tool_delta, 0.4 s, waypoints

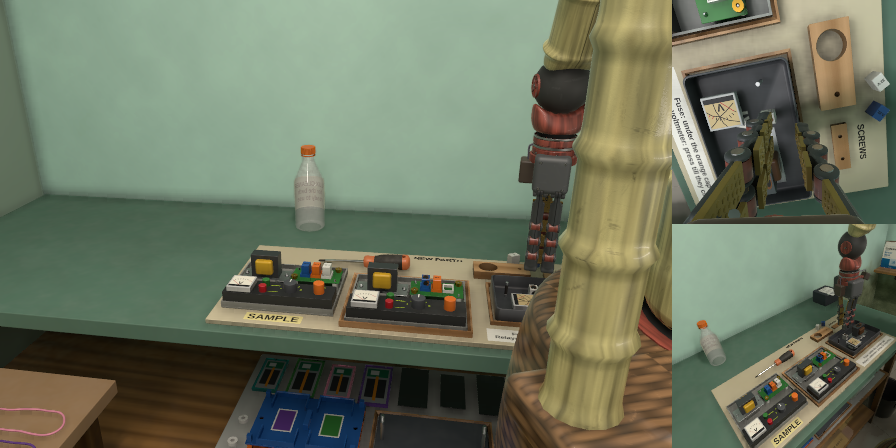R 333 412 877, 0 100 0, 32 0 95, 23. Base. Camera 1375, 0 37 93, 100 1 0

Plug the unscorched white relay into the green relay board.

R533581481500500569503 B501500500
